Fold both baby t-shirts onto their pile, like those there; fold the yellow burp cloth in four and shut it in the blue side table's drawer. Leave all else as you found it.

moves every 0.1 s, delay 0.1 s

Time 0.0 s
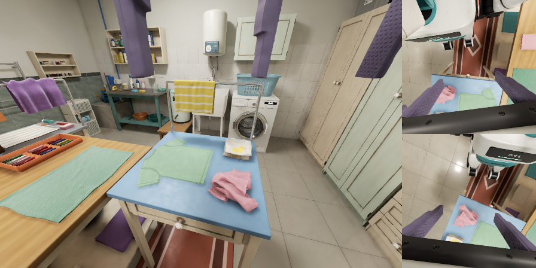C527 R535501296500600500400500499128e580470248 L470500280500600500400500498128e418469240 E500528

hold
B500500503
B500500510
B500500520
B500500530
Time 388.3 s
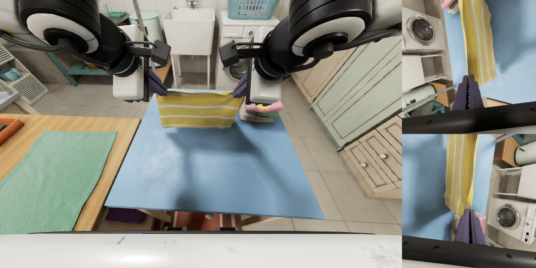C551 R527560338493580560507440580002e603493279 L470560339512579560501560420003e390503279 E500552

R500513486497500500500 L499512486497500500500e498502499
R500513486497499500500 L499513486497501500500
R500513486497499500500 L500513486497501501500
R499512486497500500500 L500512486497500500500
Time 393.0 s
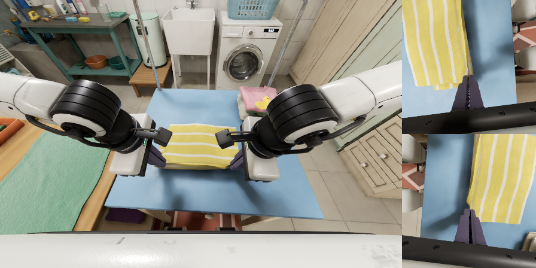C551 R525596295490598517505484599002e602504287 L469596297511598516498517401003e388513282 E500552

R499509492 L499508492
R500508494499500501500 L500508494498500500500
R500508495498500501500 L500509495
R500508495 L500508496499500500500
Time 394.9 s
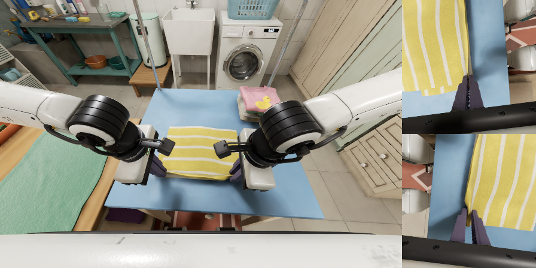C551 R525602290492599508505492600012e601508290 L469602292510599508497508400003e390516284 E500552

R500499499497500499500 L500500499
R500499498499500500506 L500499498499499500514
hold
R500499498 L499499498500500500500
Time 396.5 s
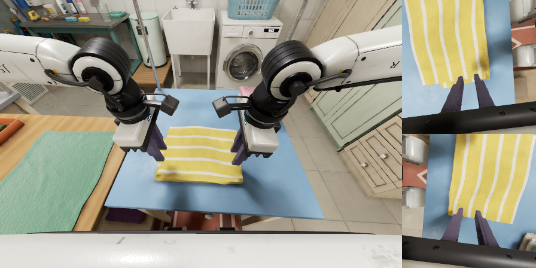C551 R525589302493600503504497600030e602504287 L469589304507600503496503400032e392510284 E500552

R502496527e496499502 L501496527
R502498527 L501498527
R503502526499500500500 L501501527499500501500
R505505525498500499500 L501505526498500501500
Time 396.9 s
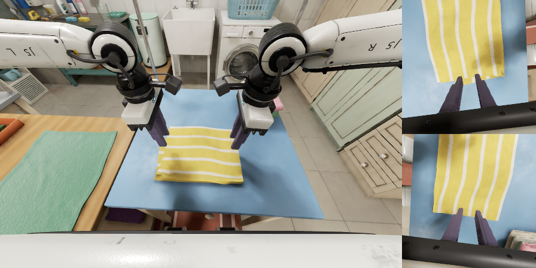C551 R526587314493600503504497600030e601505288 L470587316507600503497503400031e395511287 E500552

R507508524498500499500 L501508525498500501500
R506509523498500500500 L500509525498500500500
R506509523498500500500 L501509525498500500500e515504510
R506509523498500499500 L501509525498500501500
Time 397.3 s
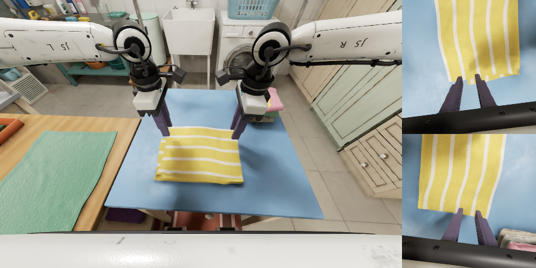C551 R529590325493600499504501600030e598509291 L470590328506600499496499400031e401514292 E500552

R507509523498500499500 L501509524498500501500
R506509522498500499500 L500509522498500500500
R503505514499500500500 L500505514499500500500
L500501505
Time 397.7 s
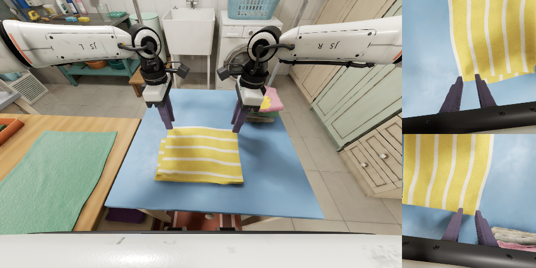C551 R531594335495600495504505600030e594513295 L470594338506600494496495400031e408517296 E500552

hold
hold
R501508501 L500507502
R501515502500500500503 L500515502500500500503
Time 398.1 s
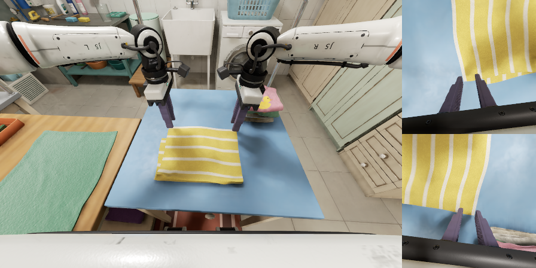C551 R531594336494600495504505600030e594513295 L470595339505600494496495400031e408518297 E500552

R500518503 L499518502
R499516502 L499516502
R500512501 L500512501
R500509500 L500508501
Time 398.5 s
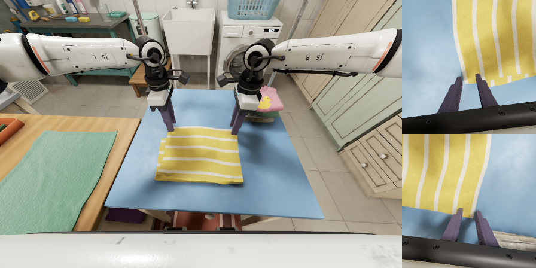C551 R531601337494600495503506600033e594517296 L470601340505600494496494400034e409521297 E500552

R500507500 L500507500
R500506500 L500507500
hold
R500503500 L500503500
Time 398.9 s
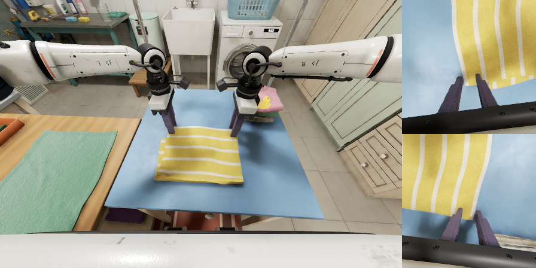C551 R532604337494600495504505600033e593519297 L470605341505600495496495400034e409523298 E500552

Re497497501
R500503500499500500495 L500503500500500500494
R500503499 L500503499
hold
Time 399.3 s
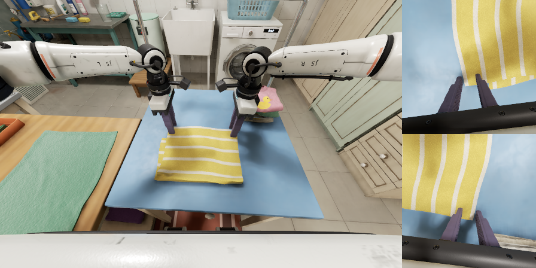C551 R532605337494600495504505600033e593518297 L470605341505600495496495400034e409523298 E500552

hold
R500503498499500500497
hold
hold
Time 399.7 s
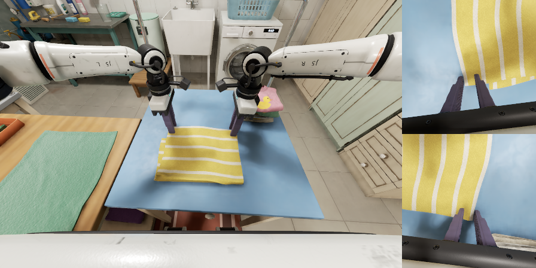C551 R532604337494600496504505600026e593517297 L470605341505600496496496400028e409522298 E500552

R500503498499500500497 L500502499499500500495
hold
L500502498
hold
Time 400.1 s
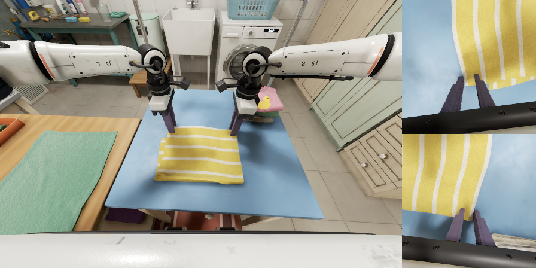C551 R532605337495600496504504600023e593517297 L470605341505600496496496400028e409522298 E500552

R500502497499500500495 L500502498499501500494
hold
L499502499
hold
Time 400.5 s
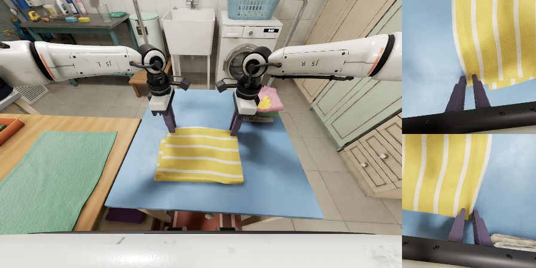C551 R531605337495600495504505600018e593517297 L470605340505600495496495400018e409523298 E500552

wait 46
R500502499499500500495 L499502499499499500495
hold
R500502498500500500494 L499502498
hold
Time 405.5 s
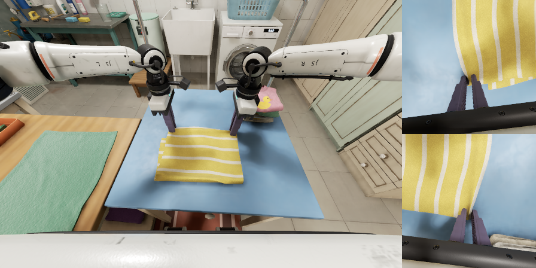C551 R531605336495600495504506600012e593517297 L470605340505600494496495400013e409523298 E500552

hold
hold
R500502499500500500494 L500502500500500500494
R500502499500500500494 L500502499500500500494
R501503500499500500495
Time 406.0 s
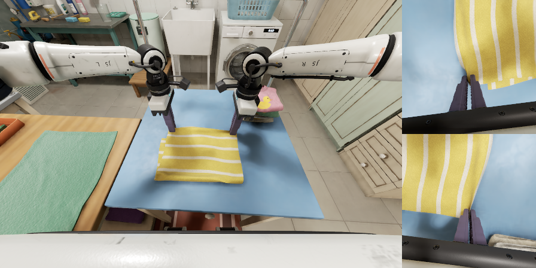C551 R531604336495600495504505600003e593517297 L470605340506600495496495400009e409523298 E500552

hold
R500503499500500500500
hold
hold
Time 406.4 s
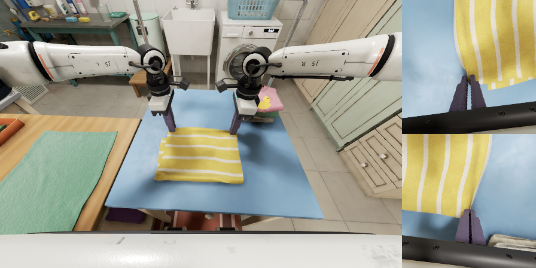C551 R531604336494600495504505600002e593517297 L470605340506600495496495400009e409523298 E500552

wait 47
R501502500
hold
R500501500 L500501499
hold
R500500500 L500500500
hold
R500498501 L500499501
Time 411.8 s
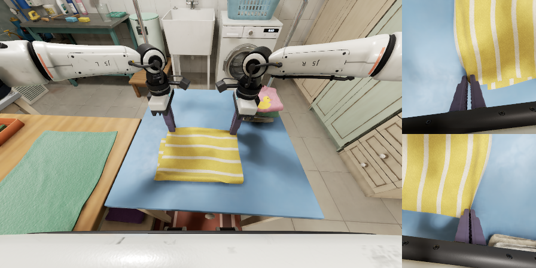C551 R531604336494600495504505600002e593517297 L470604340506600495496495400008e409522298 E500552

R501496503 L500497503
R501496504 L500496504
R500496504 L500497504
L500498502500500500495
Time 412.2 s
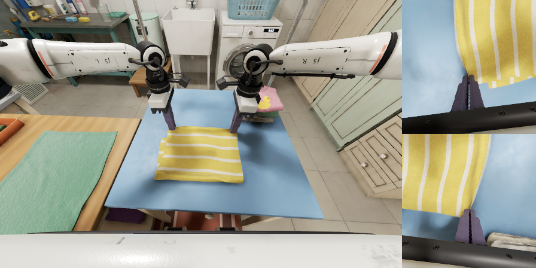C551 R532603337494600495504506600002e593517296 L470603341505600494496495400004e409522298 E500552

hold
hold
hold
hold
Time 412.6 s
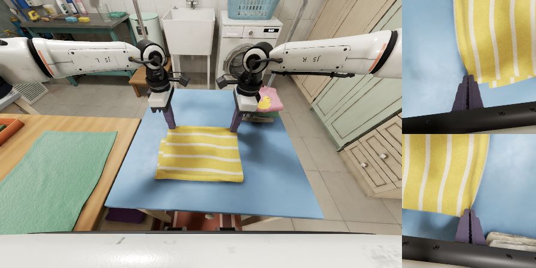C551 R531602338494600495504505600002e593517297 L470603341505600494496495400003e409522298 E500552

hold
R500500507 L500500507
R501500514 L501500514
R501501516 L501501516
R501501516 L501501516
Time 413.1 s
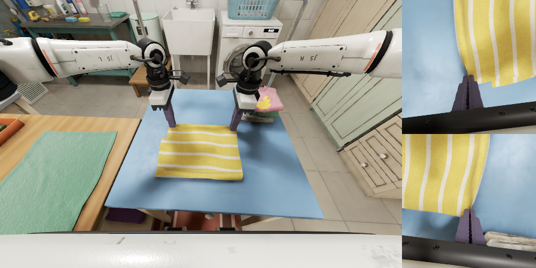C551 R532602340494600494504506600002e591517297 L470602344506600494496494400003e411523299 E500552

R501500516 L501500516
R501501516 L501500516
R501501516 L501500516
R501500516 L500501515
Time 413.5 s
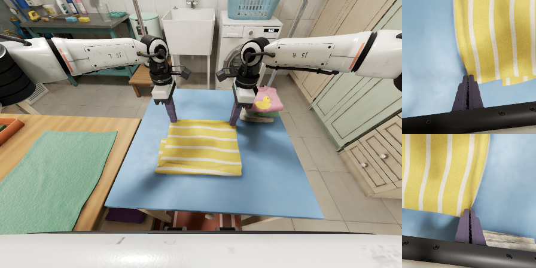C551 R532603348494600494504506600002e587519299 L470603351506600494496494400003e416524301 E500552

R500500515 L501501515
R500501514 L501500515
R500500509 L501500509
R500500503
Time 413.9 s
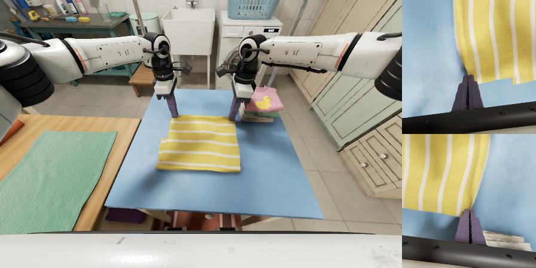C551 R532603354494600494504506600002e583521301 L471603358506600494496494400003e422526302 E500552

hold
L499500500
hold
R500492497 L499493497
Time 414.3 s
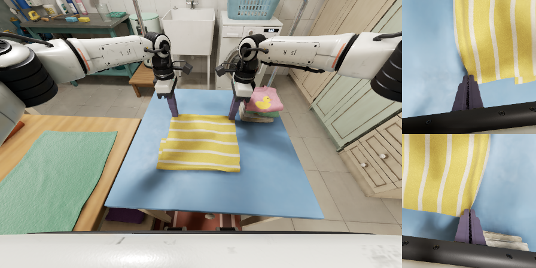C551 R532603355494600495504505600002e583522301 L471603359505600494496495400003e423526303 E500552

R499482492500500501500 L499482494500500499500
R499476490500500502500 L500476492
R499476491 L500475491500500498500
R499476493500500502500 L499476491
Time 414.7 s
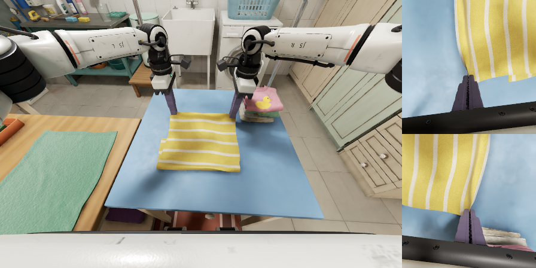C551 R532596352493600495504505600002e586518300 L470596357506600495496495400003e420523301 E500552

R499476493 L498476491499500498500e492485495
R499477492499500502500 L500477491499500498500
R499477491e505487494 L499477490
R499478489499500501500 L499478488499500499500
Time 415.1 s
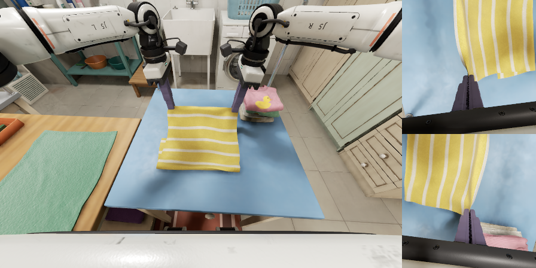C551 R531585349490599495504505600002e589513297 L470585353509599494496495400003e415516299 E500552

R498479487498500500500 L498479486498500499500
R498480486497500500500 L498480485497500500500
R498480485497500500500 L498480484497500500500
R499480483497500500500 L499480483497500500500
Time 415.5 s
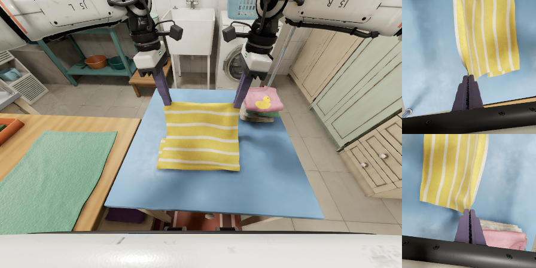C551 R531576343489599493504508600002e591508295 L469576347510599492496493400003e412512296 E500552

R498481483497500500500 L498481484497500500500
R498481483497500500500 L498481483497501501500
R498481483497500500500 L498480483497500500500
R498480484497500501500 L498481483497500500500
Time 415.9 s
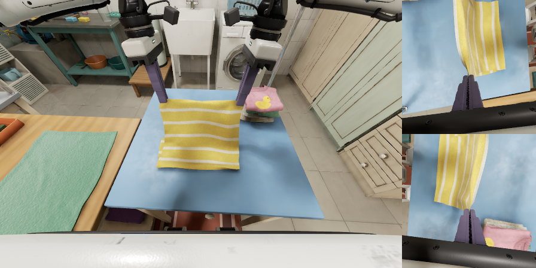C551 R530567336489599489504512599002e592504293 L469567339510599488496489401003e409508294 E500552

R498481484497499500500 L498481484497500500500
R498482483497499500500 L499482483497500500500
R498482482497500500500e502489493 L498482482497500500500
R498483480497500500500 L497483480496501501500
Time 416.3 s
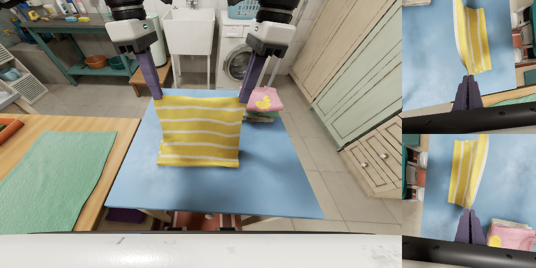C551 R529558329489598485503516599002e593501291 L468559332510598485496485401003e407504291 E500552

R498485479496500500500 L498485479496501501500
R498486478496500500500 L498486478496500500500
R498487478496500500500 L497487478496500500500e493493493
R497488477496500501500 L497488477496500500500e494492493
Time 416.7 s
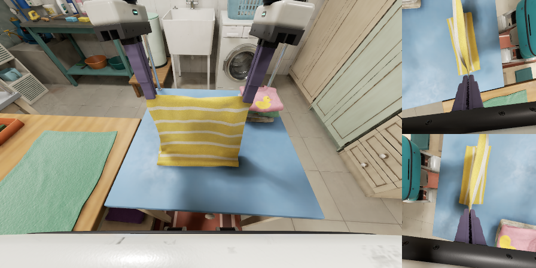C551 R528551319489597480503520598002e595497288 L467552322509597479495480402003e404502289 E500552

R498488476496500501500 L498488476496500500500
R498487477496499500500 L498487477495500500500
R497487477496499500500 L498488477495500500500
R497490477496500500500 L498490477496501500500
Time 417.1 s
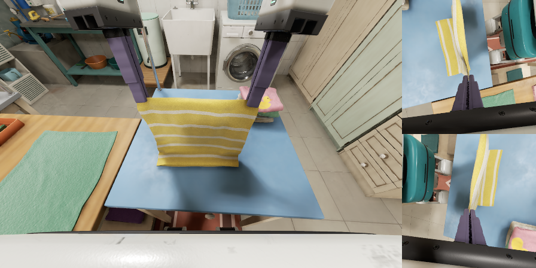C551 R527546309489596475502526597002e597495285 L466546312509596474495474404003e401499286 E500552

R498492478496500500500 L497492478496501500500
R498497479496500500500 L498497479496500500500
R498503481496500500500e504499496 L498503481496500500500
R499508482496500500500e505501497 L498508483497500500500
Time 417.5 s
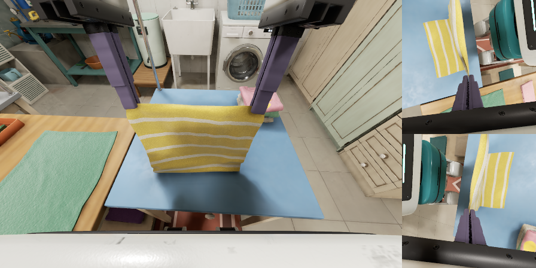C551 R526543299489595470502531595002e598494284 L465543302509594469494469405003e398499283 E500552

R499511483496500501500e506504499 L499511483497500500500
R498513484497500501500 L499512484496500500500
R499513485497500500500 L499513485496500500500
R499512486497499500500 L498513486
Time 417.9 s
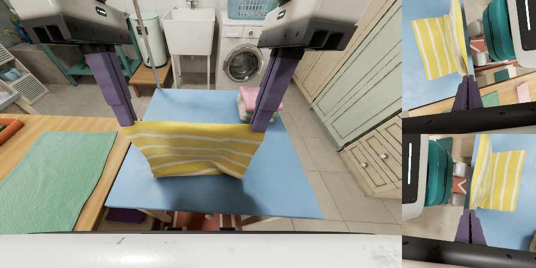C551 R526547291488593465502536593002e601495283 L465547294509593464494464407003e395501282 E500552

R499512488 L499513488498500500500
R499513489499500500500 L499513489e496502497
R499513490498500500500 L499512490
R499512490 L499512490499500500500
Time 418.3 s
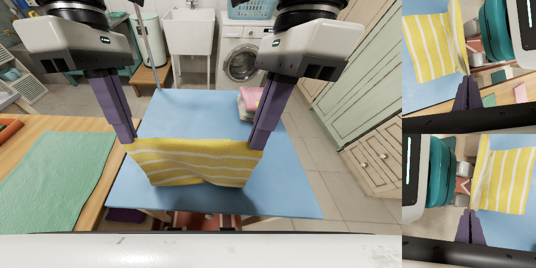C551 R525553286489592462501538592002e602497283 L464553289509592461495461408003e392503281 E500552

R499512490 L499513490498500500500
R500513491499500500500 L499513491
R500513491498500501500 L500512491499500500500
R499509493 L500508493
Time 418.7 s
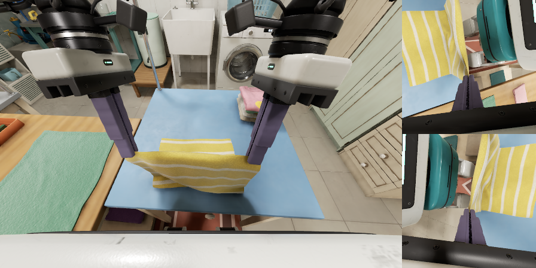C551 R525559281489591461501540592002e604499283 L464559284509591460495460408003e390505280 E500552

hold
hold
L500500500
hold
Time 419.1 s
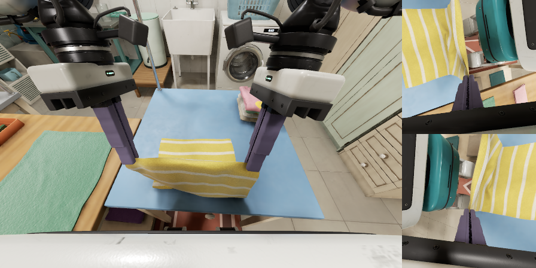C551 R525561279488591460501541591002e604501283 L464561282509591459495460409003e389506280 E500552

hold
hold
hold
hold
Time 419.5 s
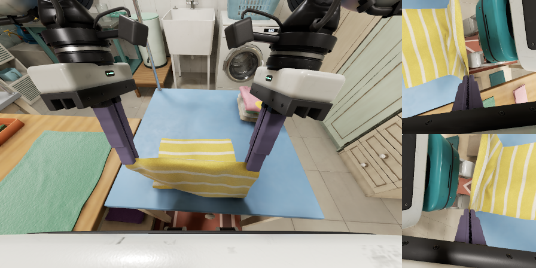C551 R525561279488591460501541591002e604501283 L464561282509591459495460409003e389506280 E500552

hold
hold
R501498495498500500500e500496498 L500498495498501500500
R501496490497500500500e501496497 L500496489496501501500
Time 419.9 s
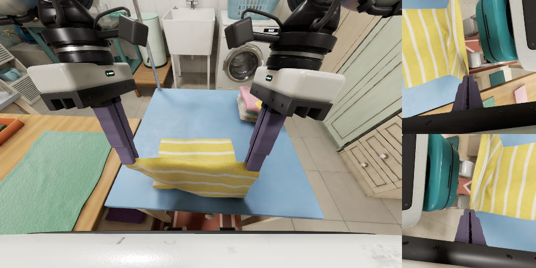C551 R525561279488591460501541591002e604501283 L464561282509591459495460409003e389506280 E500552

R501495488497500500500 L501495486496500501500
R501494488496500500500 L501494486496500500500
R500496488496500500500 L500496488496500500500
R500499489496499500500 L500499488496500500500
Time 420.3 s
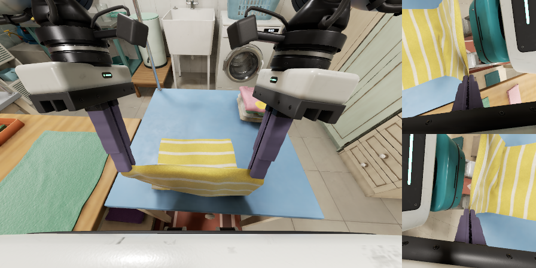C551 R525559275488589455501545589002e605500282 L464559277508589454494455411003e389506280 E500552

R500503491496499500500 L500503490497500500500
R500506492 L500506492498500500500
R500508493498500500500 L500509493498500500500
R501510493 L501510493498500500500
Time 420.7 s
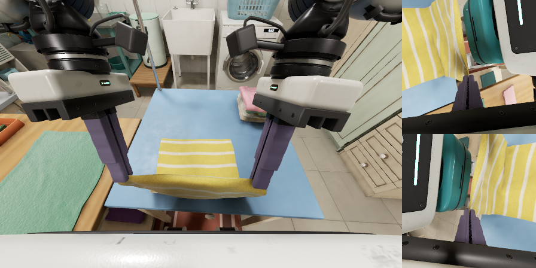C551 R525560270488586451500550587002e605501283 L464560272508587451494451413003e388507279 E500552

R500511494499500500500 L500511494498500500500
R500510495499500501500 L500510495
R500506497 L500506497
R500502499
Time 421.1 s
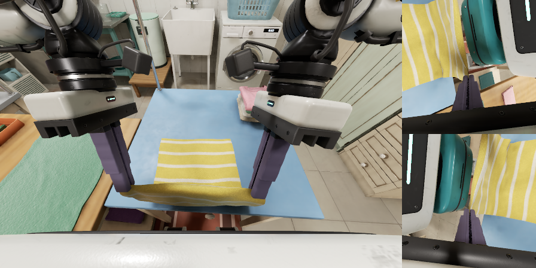C551 R525564267488585449500551586002e606503283 L464564270508585448494449414003e388509280 E500552

hold
L500500500
hold
hold
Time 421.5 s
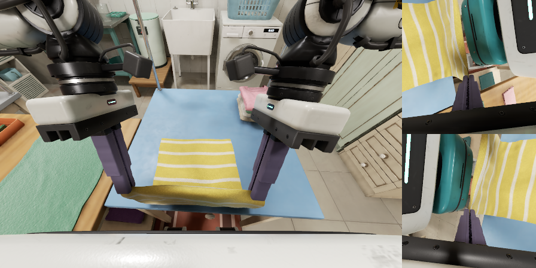C551 R525565267488585449500551586002e606504283 L464565269508585449494449414003e388509280 E500552

hold
hold
hold
hold
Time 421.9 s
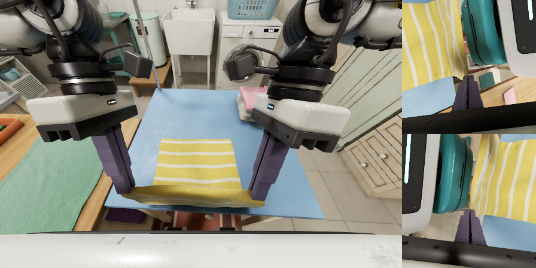C551 R525565267488585449500551586002e606504283 L464565269508585449494449414003e388509280 E500552

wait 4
R500500507 L500500507e502498501
R500499513 L500499513e504497502
R500499516 L500499515
R500499516501500499500 L500499515
